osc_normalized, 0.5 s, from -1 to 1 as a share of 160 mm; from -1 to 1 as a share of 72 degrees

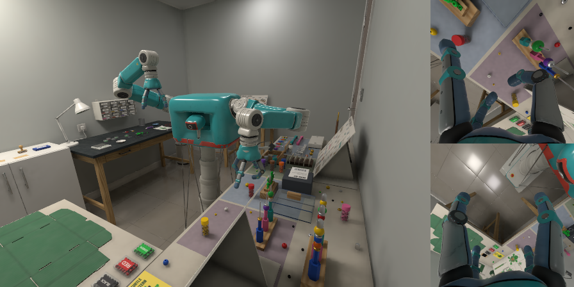R 350 -60 398, 0 0 -100, 0 100 0, 126, tips 0 -73 123, 72 0 123, 0 72 123, -72 0 123. L 436 468 160, 2 -1 -100, -1 100 -1, 28, tips 0 21 111, 90 0 114, 0 -21 111, -96 0 109. Base. Camera 1051 728 496, -81 -51 -29, -53 85 -5

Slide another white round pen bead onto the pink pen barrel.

[0.000, 0.000, 0.000, 0.000, 0.000, 0.000, -1.00, 0.000, 0.000, 0.000, 0.000, 0.000, 0.000, 0.000, 0.000, 0.000, 0.000, 0.000, 0.000, 0.047, -0.386, -0.455, 0.008, 0.006, -0.054, 0.55, 0.000, 0.000, 0.000, 0.000, 0.000, 0.000, 0.000, 0.000, 0.000, 0.000, 0.000, 0.000, 0.000, 0.000, 0.000]
